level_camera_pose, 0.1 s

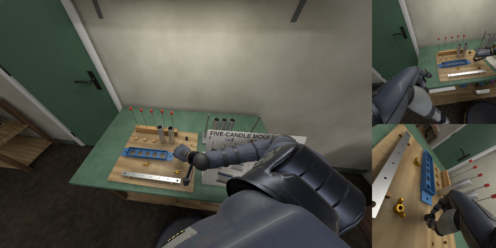R -31 649 348, 1 92 38, -87 -18 46, 3, tips 16 35 124, 16 61 125, 7 45 63, -10 43 56, -22 41 51. L -480 357 13, 49 87 4, 9 0 -100, 72, tips 15 12 123, 16 -105 124, 6 -43 74, -10 -40 66, -22 -39 60. Base. Head -35 47. Camera 690, 0 73 68, 100 0 0
R492662337501592538413482546003t500500500i500500500m500500500r500500500l500500500 L380589253549587504509500400072t500500500i500500500m500500500r500500500l500500500 B500500500 E500500

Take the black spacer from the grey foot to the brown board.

R492663337501592538413482546001t501513496i502487496m500499501r500499500
